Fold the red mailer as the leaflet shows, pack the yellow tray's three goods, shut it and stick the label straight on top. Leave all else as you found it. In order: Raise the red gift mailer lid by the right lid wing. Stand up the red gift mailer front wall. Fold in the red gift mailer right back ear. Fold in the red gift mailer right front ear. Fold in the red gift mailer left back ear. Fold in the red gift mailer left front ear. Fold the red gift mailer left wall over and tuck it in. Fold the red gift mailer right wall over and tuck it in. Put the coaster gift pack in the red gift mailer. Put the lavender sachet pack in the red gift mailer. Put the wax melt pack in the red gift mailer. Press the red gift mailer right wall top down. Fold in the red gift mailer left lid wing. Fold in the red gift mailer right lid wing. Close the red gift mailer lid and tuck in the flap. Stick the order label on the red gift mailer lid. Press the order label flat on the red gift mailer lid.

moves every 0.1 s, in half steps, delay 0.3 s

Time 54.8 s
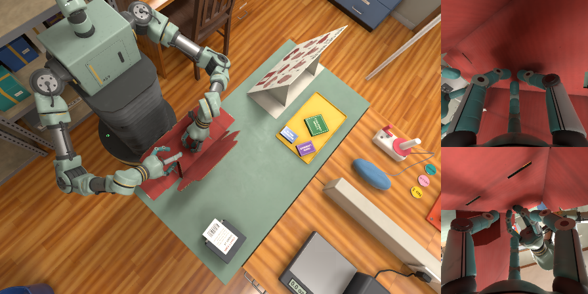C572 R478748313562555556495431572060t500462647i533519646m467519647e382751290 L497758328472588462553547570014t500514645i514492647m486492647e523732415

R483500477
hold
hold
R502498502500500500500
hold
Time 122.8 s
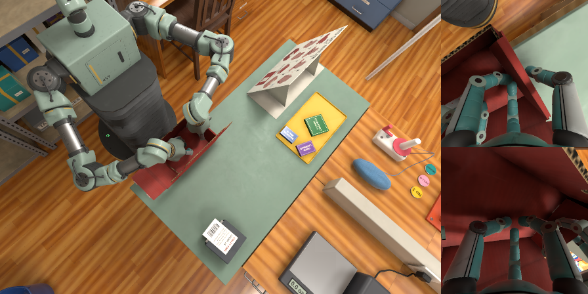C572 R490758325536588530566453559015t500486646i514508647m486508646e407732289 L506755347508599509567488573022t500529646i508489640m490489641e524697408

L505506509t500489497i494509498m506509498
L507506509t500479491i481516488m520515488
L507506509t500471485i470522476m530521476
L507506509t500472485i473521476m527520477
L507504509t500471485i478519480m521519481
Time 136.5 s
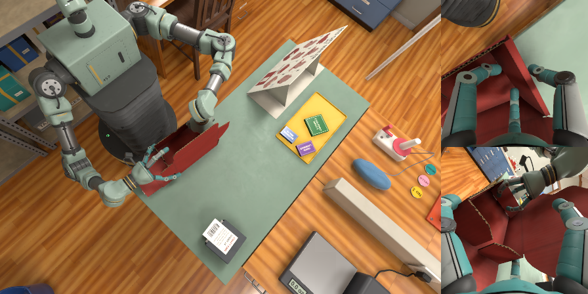C572 R473741312576508565559450437142t500407638i563536648m423548641e376772305 L508753345503600502574496567052t500535647i530483647m471483647e525697411

Rt501505503i511506496m499494502 L498498502
Rt501504503i509505496m500496502 Lt500497499m500501499
Rt501503502i507504496m501497501
R500498502t501503502i506503497 Lt500496499
Rt500502501i501501500m501499501 L499502504500502498500t500495499i494503499m505503499
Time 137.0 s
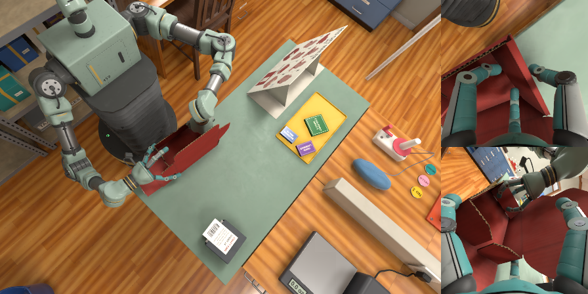C572 R473741312575507566560450437142t500405639i573542644m418547639e376771305 L508753345503600502574496567053t500536647i530483647m471483647e525697411

Rt500501500i497498502m500500501 L501508506503506494500t500484495i481511492m519511492
Rt500499499i497498502m499501499 L501514508507508491500t500473489i469518483m532518483
Rt500498498i500500501m498501498 L503516507510506489500t500470486i468519478m533519478
Rt500497498i502502500m497501498 L503514507510504489500t500478489i481511487m520513486
Rt500495496i507504496m495502496 L503510505t500483494i488506495m513508494
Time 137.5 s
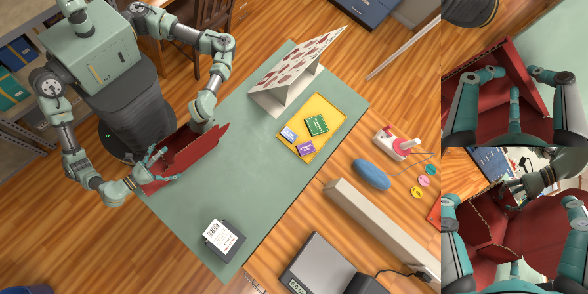C572 R473741312575507566560450437142t500404638i575543643m417548638e376771305 L508754345504600503575495566031t500529645i518490643m481489643e525697411

Rt500493494i513507489m490505492 L505510507505500495500t500482492i486507493m515509492
Rt500498498i511506491m490505492 L507512509i486508493
Rt500501501i506504495m497501498 L509512509t500480491i484510492m517511490
Rm503498502 L511512510t500477489i480513487m521514485
Rt500502501m506497504 L510512512t500477488i479515484m523516482
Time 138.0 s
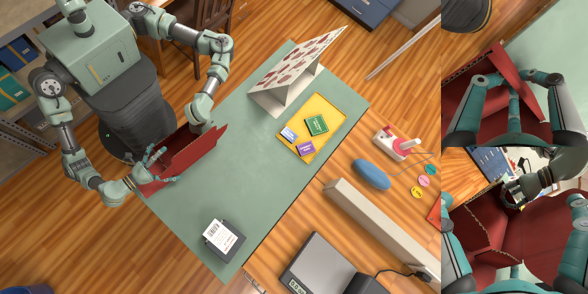C572 R473741312575507565559450437142t500397632i586549636m408554631e376772305 L508755346510599508576487564004t500516642i505495637m495495638e523696408

Ri499499500m505497503 L512514512t500479489i481515486m521515485
L512514512t500485493i487512492m515512491
L514514514t500486494i488512493m514512492
Lt500487494i488511492m513512491
L510514512t500488494i489511492m512511491
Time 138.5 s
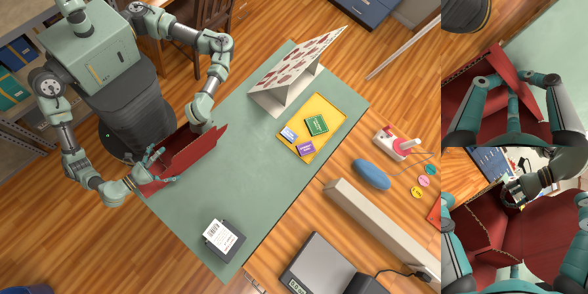C572 R473741312575507565559450437142t500400634i587550635m412551634e376772305 L509755346510599508576487564004t500513644i504493641m495493642e524695409

L507512509502500498500t500490495i491510494m510510493
Lt500491496i492509495m509509494
Li493509495m508509494
Lt500492496i493508495
Li494508496m507508495
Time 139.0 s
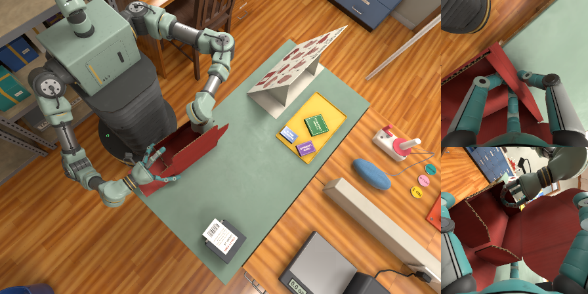C572 R473741312575507565559450437142t500400634i586550635m413550634e377772305 L510755347510599508576487564005t500513644i505493642m494493643e524695410

hold
Lt500492497
hold
Li494507496
L501506506t500495497i498505498m503505497
L501504504t500503500i507500502m494500501
L500502502t500508501i513496504m487496503
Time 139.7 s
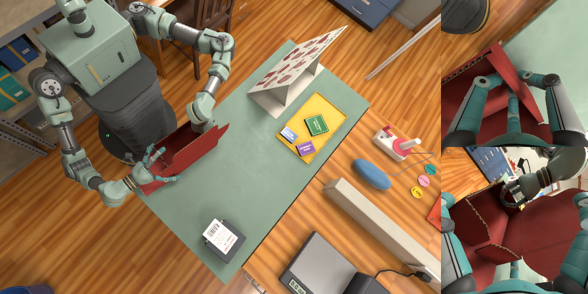C572 R473741312575507565559450437142t500400634i586550635m413550634e376772305 L510756347511599508576486564005t500514645i505493643m494493643e524695410

L500498502t500509502i514495504m487496503
L498494502i512495503m489496503
L498490502t500502501i505498501m495498501
L496468497495500505500m499499500
L499440496488500512500i499500500
L499414494483500520500
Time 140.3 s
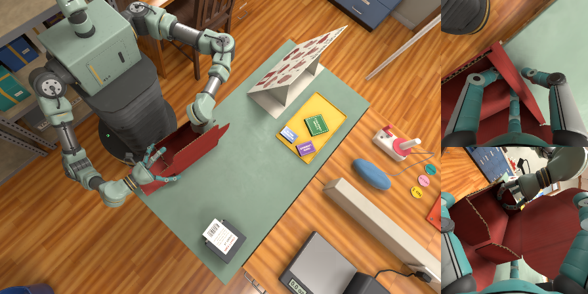C572 R473741312575507565559450437142t500400634i586550635m413550634e376772305 L511756347511599509576486564028t500523647i519489646m481489646e524696410

L501408496480500523500i499501500
L511428510473500531500t500498499m500501500
L523460525468500538500
L524494530473500532500i500502499
L517514521t500498499i500503499
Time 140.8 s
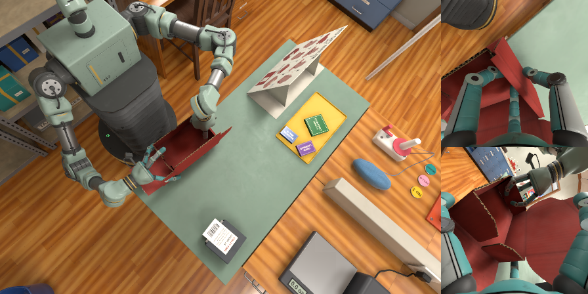C572 R473741312575507565559450437142t500400634i586550635m413550634e376772305 L510745346502600501577497564032t500524647i520487647m480488646e525692413

L505524509t500499499i500501499
Rt500500501 L498526502i500499500
L496524499t500502501
Rt500501501
L498512500t500504502
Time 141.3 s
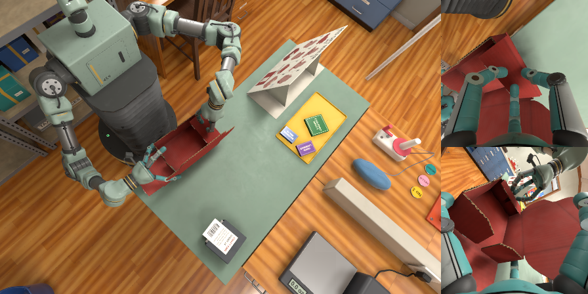C572 R473741312575507565559450437142t500399633i586550635m413550634e376772305 L513741349484598486575521563028t500521645i520489646m480489646e530698426

Lt500499500i494504498m507504497
hold
hold
Lt500499500
Lm501501500
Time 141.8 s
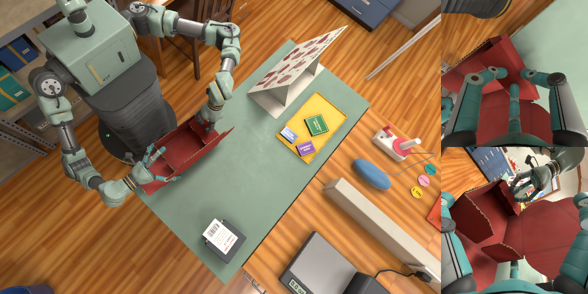C572 R473741312575507565559450437142t500399634i586550635m413550634e376772305 L513743349484598486575521563023t500519644i517489645m484491644e530699426

Ri501501500m499500500 Li497504499
R501496504
R501496506 Lt500499501
R503496508
R503496508i501500499
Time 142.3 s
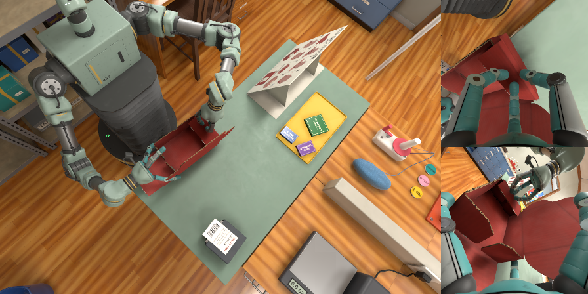C572 R473741312575507565559450437142t500399634i587551634m412550634e376772305 L513743349484598486575521563019t500519644i515489645m487492644e530699426

R501498508500498500500t500508505i491494506m510495507 Lt500501501i500502500m499500501
Rt500516508i480488511m521488512 Li501502500m498500501
R499500504t500521509i473484512m529483513 Lt500502502i502501501
R500500502t500515506i480489508m521487509 L500508502t500504502m497499501
Rt500516508i486492505m519485510 L502506502497498504500t500506502i504499501m496498501
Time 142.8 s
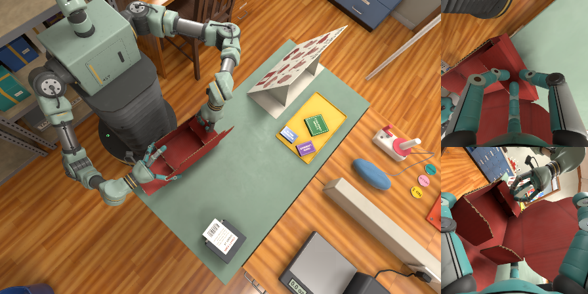C572 R473741313575507566560450437142t500405638i579546640m417548638e377772305 L513743349484598486575521563017t500517643i514490645m486491644e530699426

Rt500511507i500500502m511488508 L506502503495498507500t500509503i507497502m493496502
Rt500508505i507504499m507489506 L510498503493496509500t500511503i509496501m492496501
Rt500506503i511507496m505491504 L511494506490496511500t500509503i508496501
Rt501505502i511506495m503492503 L507494507486498516500t500504501i506497501m495498501
Rt501504502i509505496m502493503 L503496507480498523500t500501500i502499500m498499500
